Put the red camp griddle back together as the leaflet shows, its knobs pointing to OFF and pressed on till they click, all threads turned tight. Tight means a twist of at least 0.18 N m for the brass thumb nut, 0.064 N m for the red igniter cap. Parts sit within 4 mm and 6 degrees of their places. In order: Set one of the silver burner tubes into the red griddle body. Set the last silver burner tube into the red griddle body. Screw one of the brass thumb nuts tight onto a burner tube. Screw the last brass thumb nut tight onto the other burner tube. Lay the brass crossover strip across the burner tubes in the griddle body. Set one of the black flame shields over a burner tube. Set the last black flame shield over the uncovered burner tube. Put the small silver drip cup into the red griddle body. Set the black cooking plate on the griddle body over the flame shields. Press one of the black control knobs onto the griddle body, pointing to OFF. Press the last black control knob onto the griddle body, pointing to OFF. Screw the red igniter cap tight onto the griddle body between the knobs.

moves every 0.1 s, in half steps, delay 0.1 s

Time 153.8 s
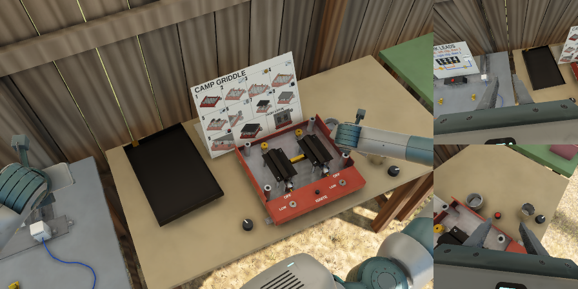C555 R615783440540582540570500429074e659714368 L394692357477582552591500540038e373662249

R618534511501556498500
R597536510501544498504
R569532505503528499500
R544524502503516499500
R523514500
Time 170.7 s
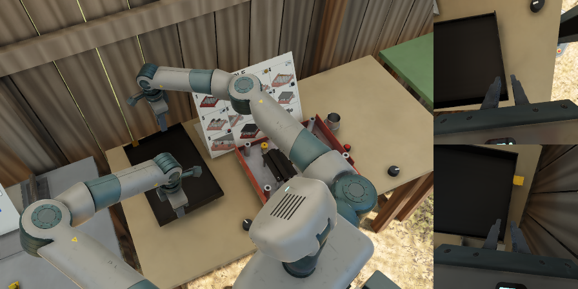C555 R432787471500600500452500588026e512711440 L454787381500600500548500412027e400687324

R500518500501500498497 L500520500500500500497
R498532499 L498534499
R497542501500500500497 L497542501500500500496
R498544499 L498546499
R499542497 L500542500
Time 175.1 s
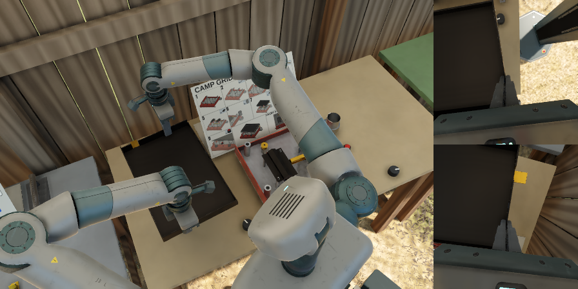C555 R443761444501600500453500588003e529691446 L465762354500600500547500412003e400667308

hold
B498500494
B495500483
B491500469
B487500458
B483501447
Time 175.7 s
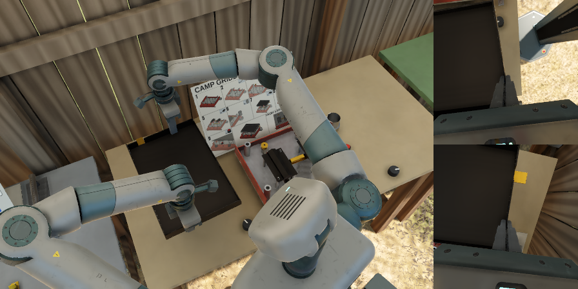C555 R454762448501600500458500591003e543691444 L470762357501600500542500409003e403667317

B481501438
B479501430
B477501426
B476502422
L502490494 B476502421
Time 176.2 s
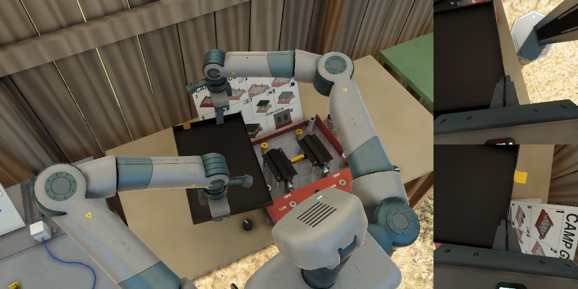C555 R500762456501600500482500598003e587691430 L494762364500600500518500402003e420667342

B477501421
B477501425
B479501430
B481501437
B484501446
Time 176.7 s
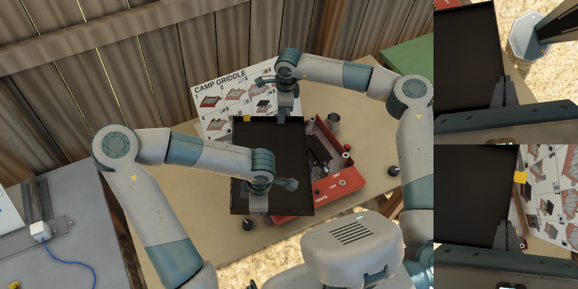C555 R552761452500600500509500600003e628691405 L521762365500600500491500400003e443667364

B487501457
B491500469
B494500481
hold
hold
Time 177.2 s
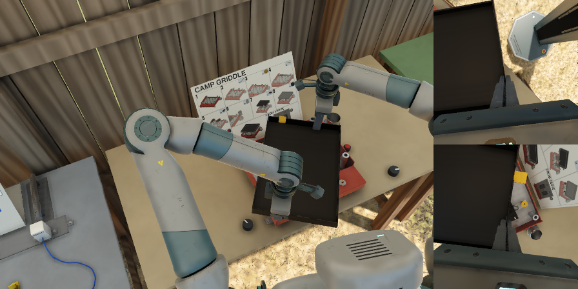C555 R574761445500600500521500598003e641691392 L533762363500600500479500402003e453667370

hold
hold
hold
hold
R503488497500502500500 L497490501500502500500
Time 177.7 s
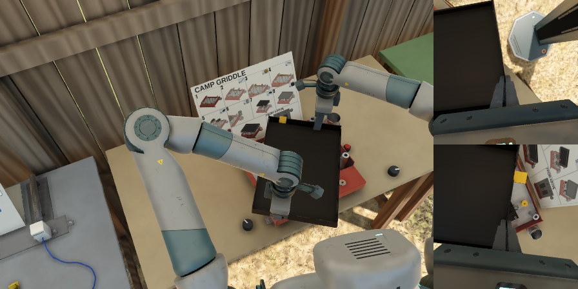C555 R574761445501600500521500598003e641691392 L532762363500600500479500402003e453667370

R507490503500504500500 L494492510500504500500
R514492508500510500500 L486494525500510500500
R524494509500516500500 L477494536500516500500
R535494509502524501500 L470496549502524501500
R542494508502528501500 L466496560502528501500
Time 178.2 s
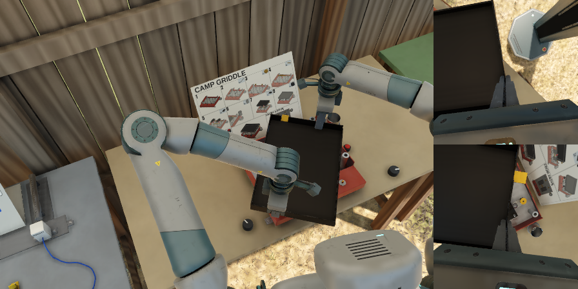C555 R576762447501600499527500596003e642691392 L530762368500600499472499404003e448670370

R545496507501532503500 L463496567502530501500e462532494
R548496504502532501500 L461496573502532501500e462534494
R545496500502534501500 L462496575502534501500e467532496
R544496498502534501500 L464498576502534501500e473534498
R541496494502534501500 L466498577502534501500e480532501
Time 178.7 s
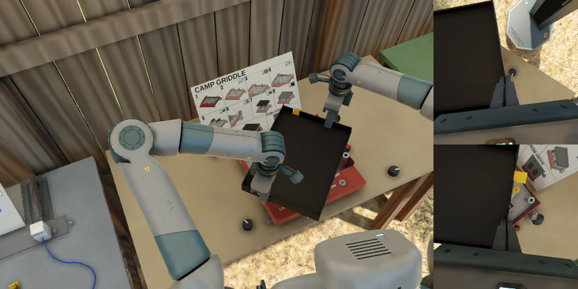C555 R586764449501600499549500587003e648692390 L522764383500600499451499413003e440678369

R539496494502534501500 L469498580502534501500e486530503
R537496493502534501500 L471498581502534501500e493526506
R535496492502534501500 L474496584502534501500e498526510
R532498489502534501500 L476498585502532501500e506526513
R531498486502534501500 L478498586502534501500e512528518
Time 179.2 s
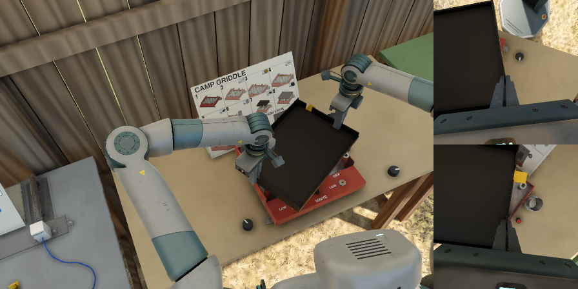C555 R594766449501600499569500572003e655692388 L516766400500600499431499428003e438684370

R529500486502534501500 L481500587502534501500e518526520
R527498485502532501500 L484500586502532501500e524524522
R523502485502532501500 L488502587502532501500e529524524
R520504486502530501500 L488504586502532501500e533524526
R516506487502528501500 L491504578502528501500e535524526
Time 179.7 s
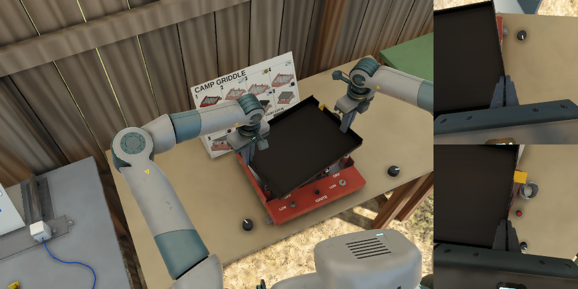C555 R599768447500600499584500555003e659693386 L512768417500600500416500445003e440688373

R513506490502522501500 L494504566502522501500e534520524
R509504493502516501500 L497504546502516501500e530522522
R506500496502510501500 L499500530502510501500e524514516
L499494515e517508511
Le512504507
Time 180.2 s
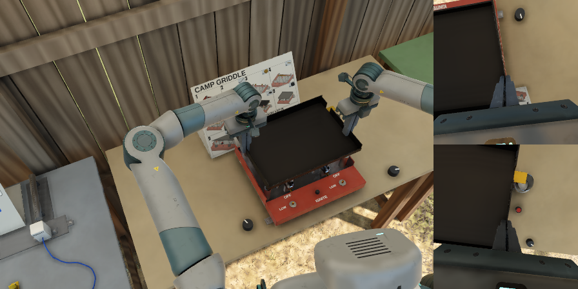C555 R601772446500600499591500541003e661694385 L511772431500600500409500460003e445693377

L499488497
R502488494
hold
hold
R501490496 L500488496
R499492497 L498490495
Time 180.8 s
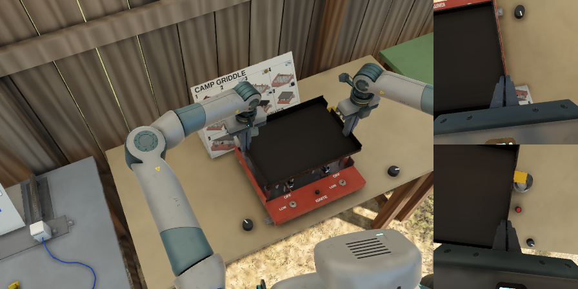C555 R602772446500600500592500539003e662694385 L511772432500600500408500461003e445693377

R499494497 L498494495
R498496499 L497498497
R498498499503498499500 L497500497
R498500499 L497502497502498501500
R499500497 L498502495
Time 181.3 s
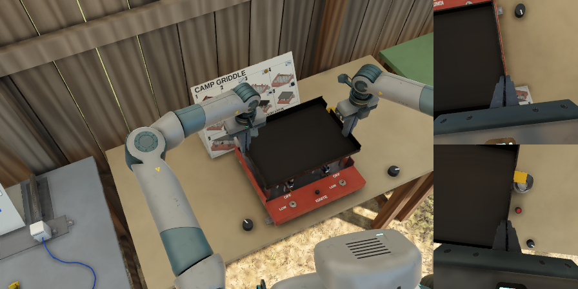C555 R601774447500600500592500540003e661695385 L510774432500600500408500460003e445694377

R501502496502498501500 L498502493
R501502496 L500500494
R501502496 L500500494e509504505
R501500496 L500500496e509504505
R500500496 L498500495e509504505
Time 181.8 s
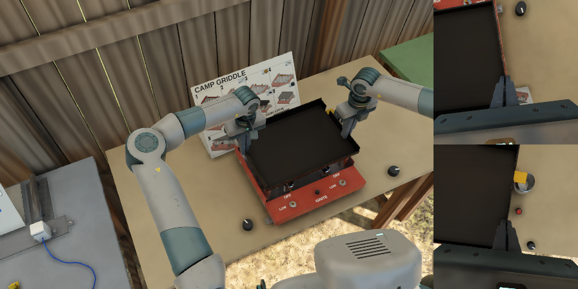C555 R601777447500600500592500540003e661697386 L510777432500600500408500460003e445696377

R500502496 L498502495e509506505
R500502496 L498502495e507508505
R501500496 L500500496e507508505
R501498496 L500498496e509506505
R501498496 Le507506505
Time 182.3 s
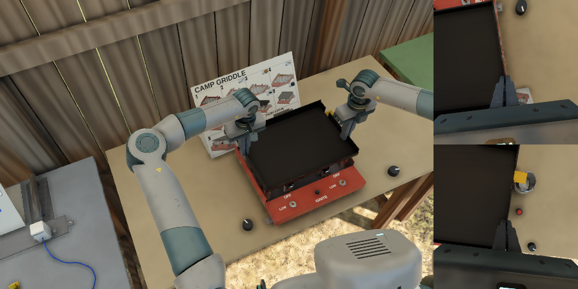C555 R601779447500600500592500540003e661698386 L510779432500600500408500460003e445697378

R500488496 L500488496500500500500
hold
hold
hold
hold
hold
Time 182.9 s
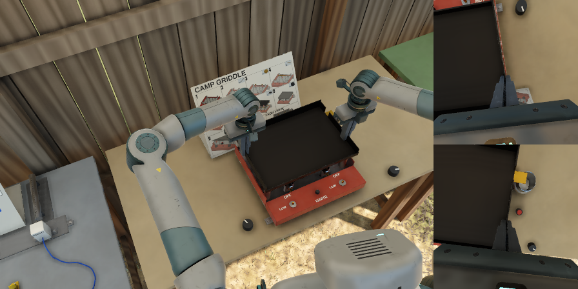C555 R601779447500600500592500540003e661698386 L510779432500600500408500460003e445697378

R501490496 L500490496502498501500
R501500496500500500517 L498500495502498501517
hold
hold
L501504496500500500500
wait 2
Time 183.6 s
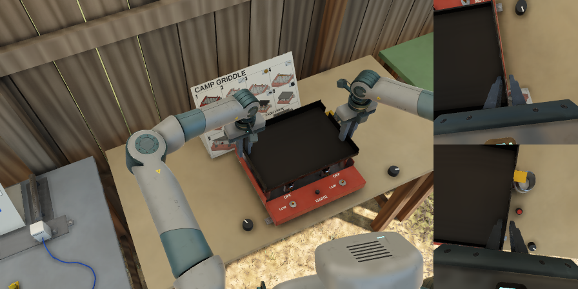C555 R602779447500600500592500540020e661698386 L510779432500600501409500460020e445697378

hold
hold
hold
hold
hold
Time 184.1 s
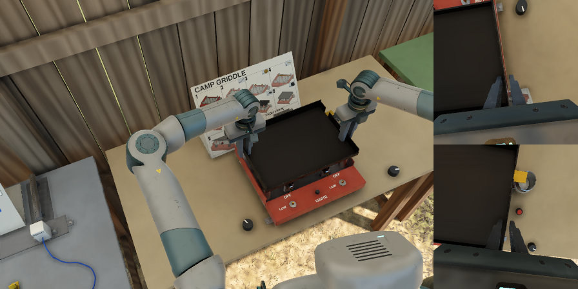C555 R602779447500600500592500540020e661698386 L510779432500600501408500460020e445697378

hold
hold
R499498497
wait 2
R499488497 L497488497498494499500
R501478496503502499500 L496478494496484499500
R512462492506508500500 L491462490495466496500
R525454486509518504500 L484452485492448493500
R545456477515534506500 L476442480489428489500
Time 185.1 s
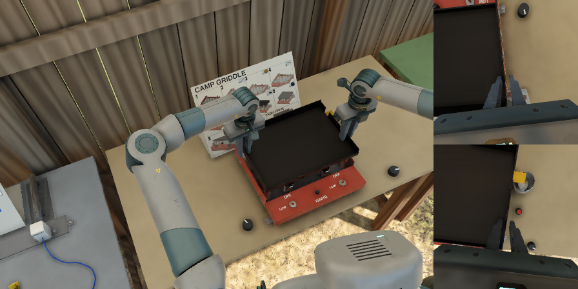C555 R602776446500600502593499538020e663696384 L509776431501600499414500450020e444695377

R565466470521550506508 L467440474486414486503e458478471
R594486463529568503500 L450440468484402485500e439476457
R618506460535580498516 L446448462488398482500e424482447
R612534455537584499500 L450462463489396479500e416494440
R610552459536586495510 L448472469492396477505e408500428
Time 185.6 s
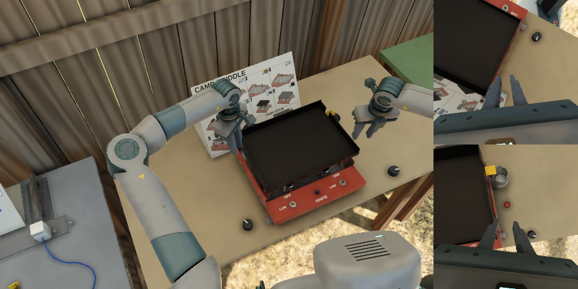C555 R618772440501598520600499498039e683694370 L502765425515599495460501408023e430691367

R606564459536588490500 L441480471497396475500e405502418
R600570457535586486506 L437484469499396476504
R594576457532584483500 L434488470503396475500
R588580461529580479503 L434490470507398477500
R572582468522570481500e474548535 L434494472511398478500
